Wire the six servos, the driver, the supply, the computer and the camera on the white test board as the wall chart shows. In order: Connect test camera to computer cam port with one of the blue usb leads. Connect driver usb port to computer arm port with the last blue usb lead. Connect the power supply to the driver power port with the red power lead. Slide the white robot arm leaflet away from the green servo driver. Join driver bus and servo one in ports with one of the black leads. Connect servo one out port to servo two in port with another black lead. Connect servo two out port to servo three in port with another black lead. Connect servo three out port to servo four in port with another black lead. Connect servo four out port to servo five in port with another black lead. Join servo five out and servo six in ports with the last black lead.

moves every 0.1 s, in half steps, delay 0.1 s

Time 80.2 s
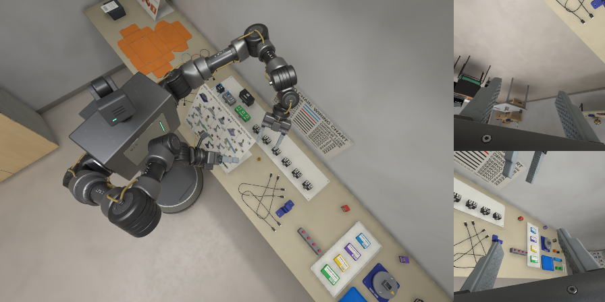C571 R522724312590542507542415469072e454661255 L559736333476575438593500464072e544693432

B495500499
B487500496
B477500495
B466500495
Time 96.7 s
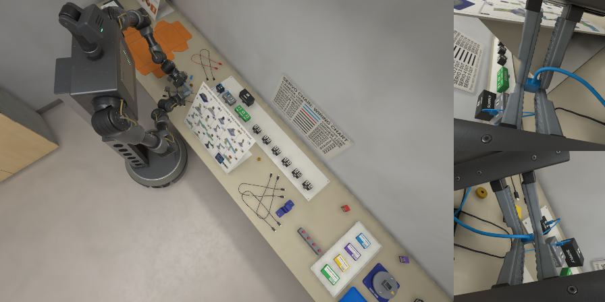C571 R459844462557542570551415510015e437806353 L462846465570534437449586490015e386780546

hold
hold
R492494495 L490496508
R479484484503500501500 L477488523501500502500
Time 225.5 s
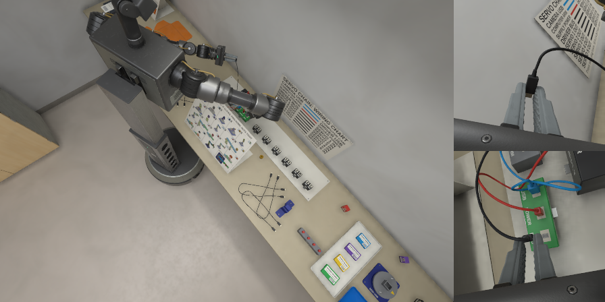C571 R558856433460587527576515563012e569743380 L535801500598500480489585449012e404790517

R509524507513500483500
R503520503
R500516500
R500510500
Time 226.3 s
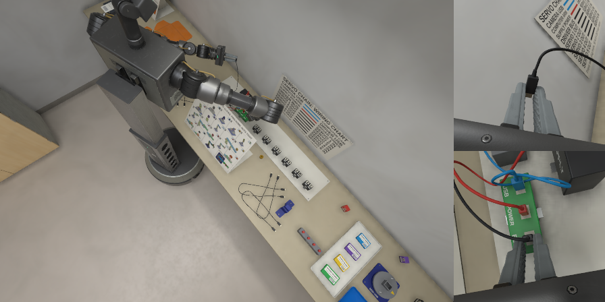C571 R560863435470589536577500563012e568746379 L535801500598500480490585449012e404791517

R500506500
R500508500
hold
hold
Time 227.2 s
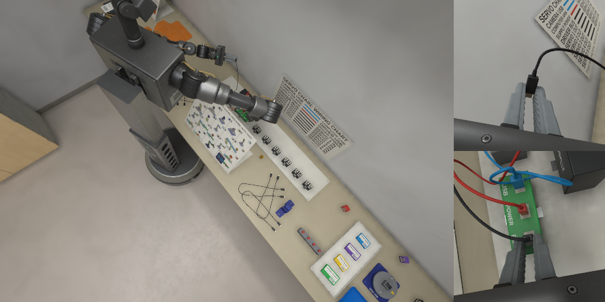C571 R560864435470588536577500564012e568748380 L534801500598500480490585449012e404791517

hold
R500510500
R500512500
hold
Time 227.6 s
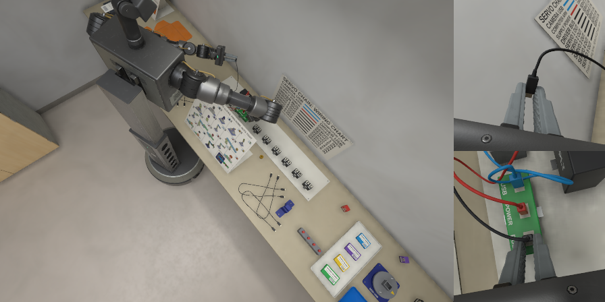C571 R560865435470588536577500564012e568748380 L534801500598500480490585449012e404791517

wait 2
R500508500
R500504500
R500500500
R500498500500500500500
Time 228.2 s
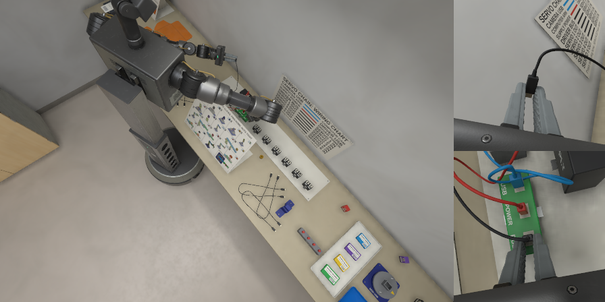C571 R560865435470588536577500564012e568748380 L534801500598500480490585449012e404791517

R500496500
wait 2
R500498500
R500500500500500500514
R500500500500500500511
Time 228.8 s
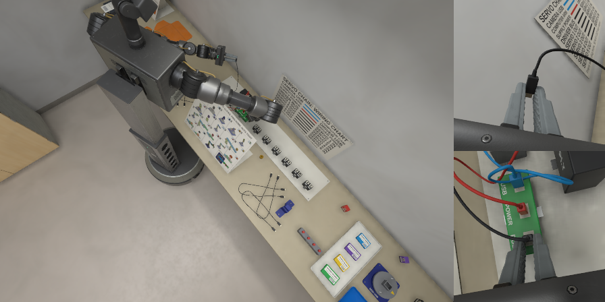C571 R560865435470588536577500564012e568748380 L535801500598500480489585449012e404791517

hold
hold
R499498498
R504478492
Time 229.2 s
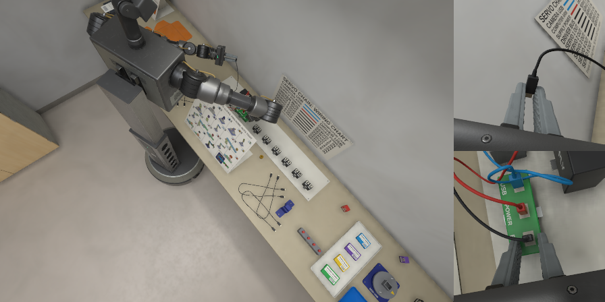C571 R560865435470588536577500564023e568748380 L535801500598500480490585449012e404791517

R509452488
R512426493506498498500
R509412507511492496500
R501420532518486491500 L498500501
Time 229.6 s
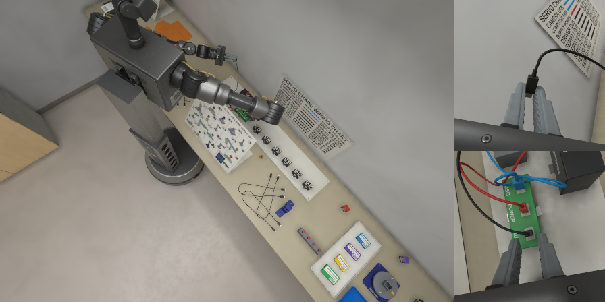C571 R562857434470588537577499564023e569742375 L535801500598500480490585449012e404791517

R489440557522480490500
R483452570526478489500
R482450574528476488500e503490508 L501502504
R480448569529478485500e503484503
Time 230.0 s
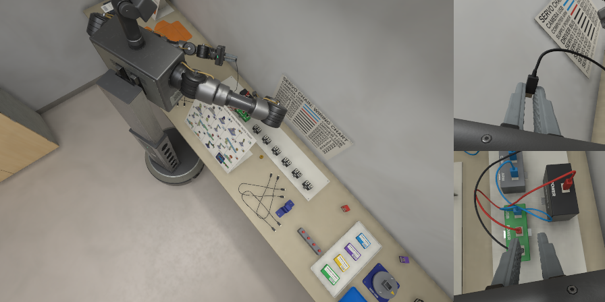C571 R560843443471584546568484572023e569737371 L535801500598500480490585449012e404791517

R477446566529478485500
R476444562529480485500
R476438564529480485505
R475438560528480483500
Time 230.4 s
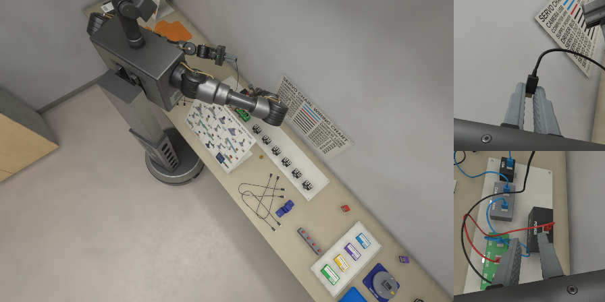C571 R556832457472577557554463576023e570734371 L535801500598500480490585449012e404791517

R474436558528480483500 L501502502
R472432557531482485500
R471428555531482485500
R469426550530484483500 L498500501
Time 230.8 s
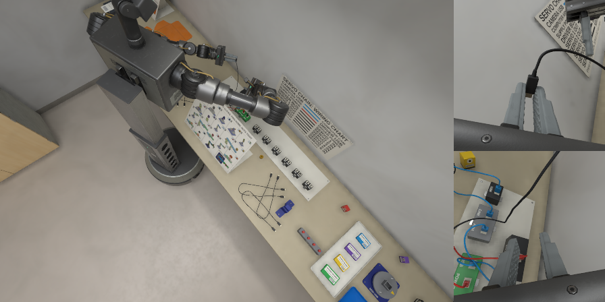C571 R551819469471567568538443573028e570733371 L535802500598500480490585449012e404791517

R468424548530484483500
R467424544530484483500 L499500503
R467424544530484483500
R467438544526488484500e505492513
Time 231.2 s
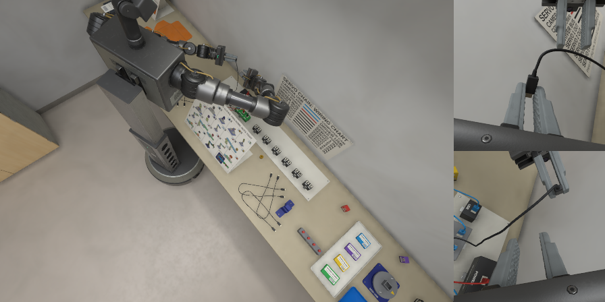C571 R544804478470556577522425562028e570732371 L535802500598500480490585449012e404791517

R469456543519492489500e506498523 L500500500
R478482540512494493500
R484500531
R492506518
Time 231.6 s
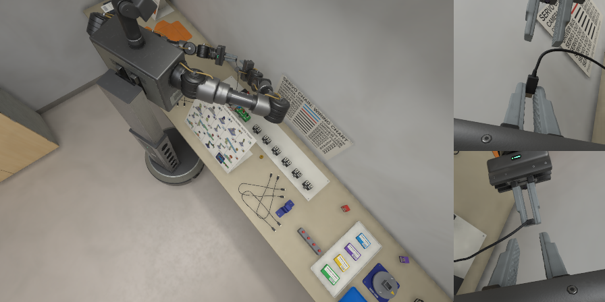C571 R538795487469547583511415552028e571732375 L535802501598500480490585449012e404791517

hold
R500500500
hold
L500500500
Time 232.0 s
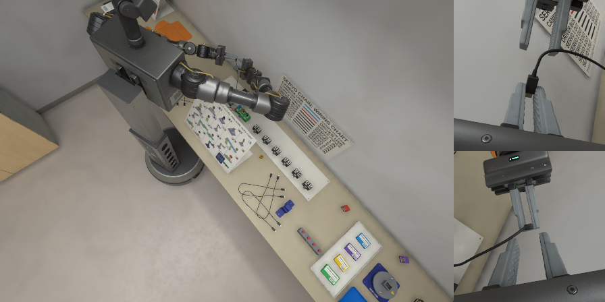C571 R537795489469546583511415552028e571733377 L535802501598500480489585449012e404791517

hold
hold
hold
R495504510
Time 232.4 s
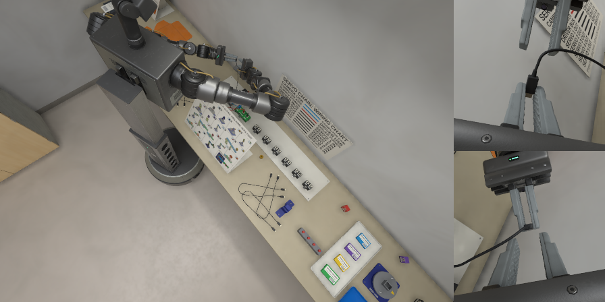C571 R538795489469546583511415552028e571733377 L535802501598500480490585449012e404791517

R492510520
R489514527
R491516527
R492514524
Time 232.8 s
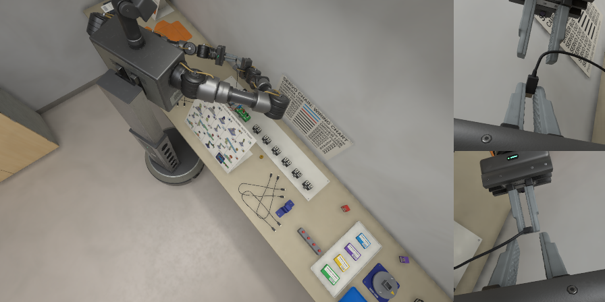C571 R536797493469546583511415551028e571734381 L535802500598500480490585449012e404791517

R492510520502500499500
R493506515
R495506510
hold
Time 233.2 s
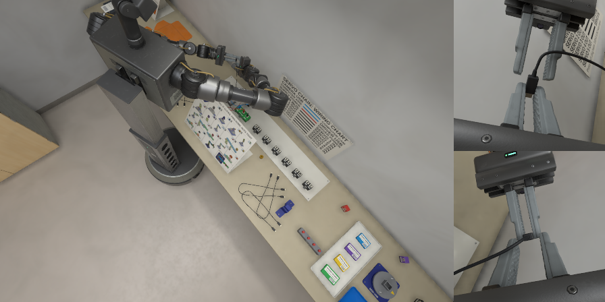C571 R535799497469546583510415551028e572737386 L535802501598500480490585449012e404791517

R499502503
hold
R498498501500500500472
hold
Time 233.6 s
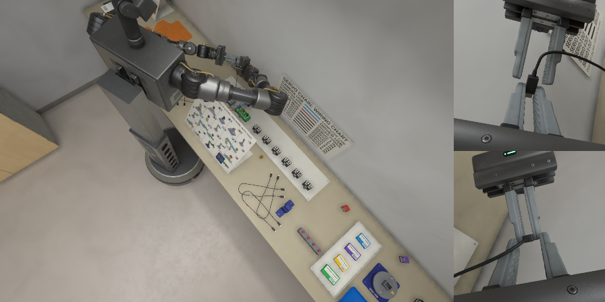C571 R535800498469546583511415551028e572737387 L535802501598500480490585449012e404791517

hold
R500500500
hold
hold
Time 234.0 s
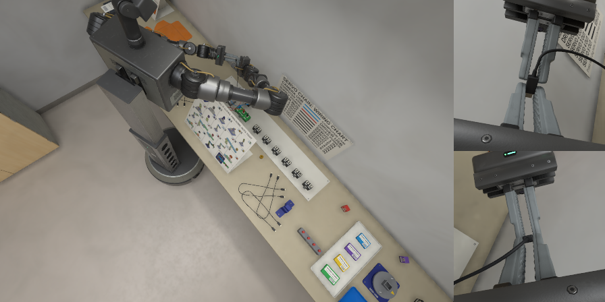C571 R534800498469546583511415551012e572737387 L535802501598500480490585449012e404791517

hold
hold
L498500501500500500514
L498500501500500500512
hold
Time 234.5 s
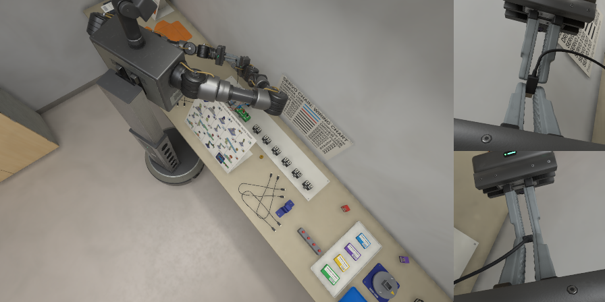C571 R534800498469546583511415551012e572737387 L535802501598500480490585449017e404791517

hold
R504494488499500498500
R511486466499498496500 L497500499
R518486449494494489500 L494498500
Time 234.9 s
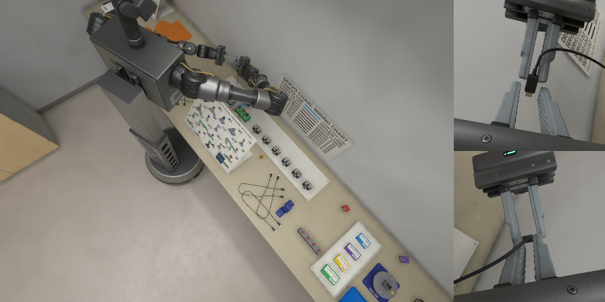C571 R535800497469546583510415551012e572737386 L535802501598500480490585449024e404791517

R519496442490486478500 L491498499
R518506444487482471500 L490498502
R516514450487480469500 L491500503
R515518454485478469500 L489500504
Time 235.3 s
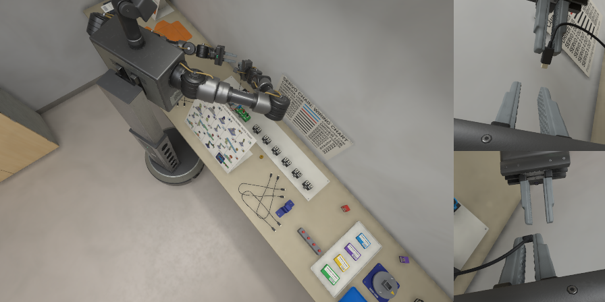C571 R539799486469554578495417556012e571731377 L533802500598500480490585449024e403791517

R517518453485476469500 L491502503
R516516451483476470500 L490500502
R516516450483476472500 L492498501
R516516450483474472500e501480496 L490498502
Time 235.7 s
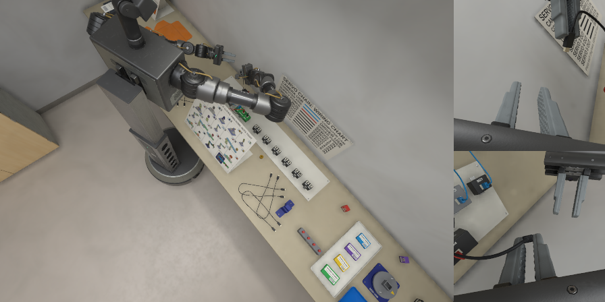C571 R542802477471568567469427561012e571728374 L532802501598500480490585449024e401791518

R516518450484472474500e501480496 L491500503
R516518450485472476500 L491500503
R517520447485472476500 L491500503
R517518447483470476500 L490500502
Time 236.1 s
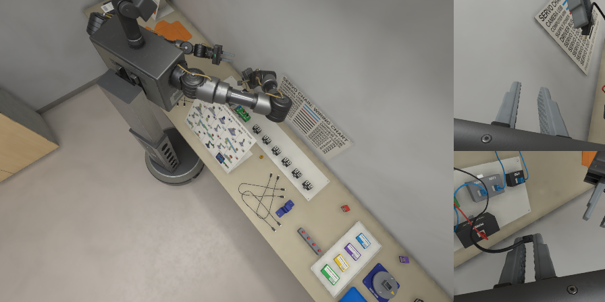C571 R545806466474580554445442560012e571724372 L530802502598500480490585449024e399792519

R518518444484470478500 L489500500
R519520446482470481500 L490500502
R518522444482468481500 L491500503
R519522446482468481500 L491500503
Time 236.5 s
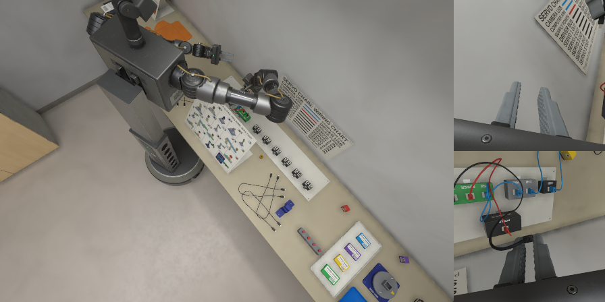C571 R549810455477589540425458552012e571723371 L528802502598500480490585449024e397792519

R518522444483468483500 L490500502
R517524443482466485500 L490500502
R519524442481466488500 L490498502
R520524444481466488500 L490500502
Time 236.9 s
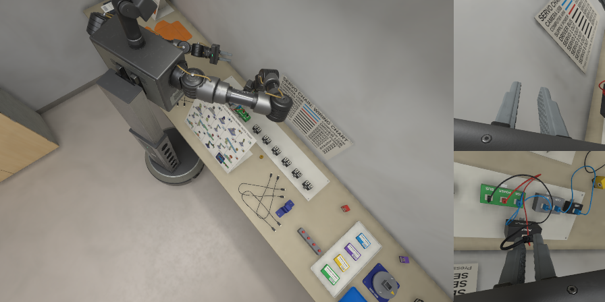C571 R553814444481595524411473536012e571722372 L526802502598500480490585449024e395792520

R520526444481466488500 L491500503
R519528442481466490500e506496517 L491500505
R521528441480466490500e504496516 L492500507e493496509
R521526441480466492500 L494500506e495494508
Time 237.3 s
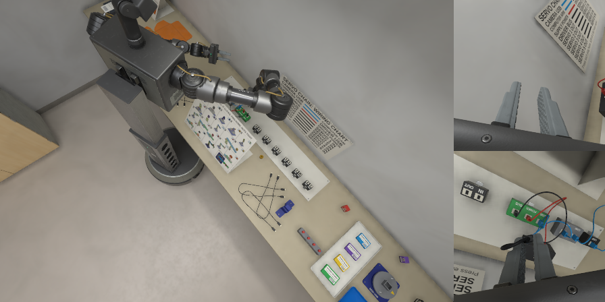C571 R557820432485599507403484516012e571722374 L524802503598500480490585449024e393792521

R519526442481466494500 L496500508
R519528442479466495500 L496500508
R521530441480466497500 L496500508
R521530441478466497500 L495500508
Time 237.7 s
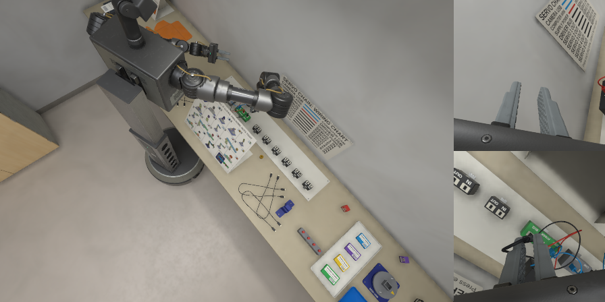C571 R562825420490599490401489494012e572723377 L523802505598500480490585449024e392792522

R521530441478466499500 L495502510
R522528443479466501500 L495500510
R522528443477466502500 L497500510
R522528443477466502500 L496500508
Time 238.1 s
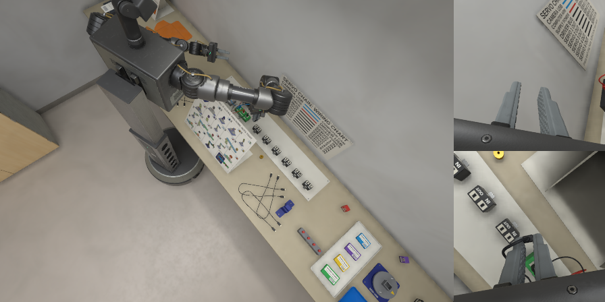C571 R566832408494596474405487472012e572726381 L522802506598500480490585449024e391791523

R520528444476466504500 L496500508
R523528445477468506500 L495500510
R523528447477468506500e501520538 L495500510
R527532452477470508500e499528539 L495500510
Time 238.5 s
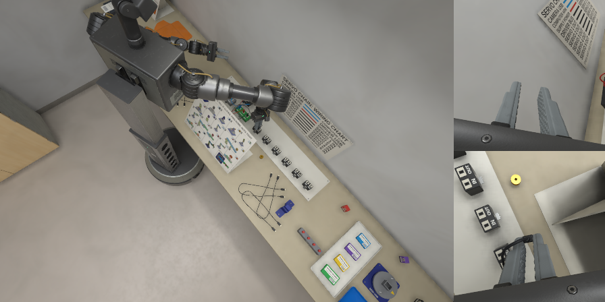C571 R571837397500591458414478454012e573729387 L522802508598500480490585449024e391791523

R536538464477470508500e496540542 L496500508
R542540481481478507500e493546545 L496500508
R543540506491488503500 L496500506
R535532521498496501500 L498500505
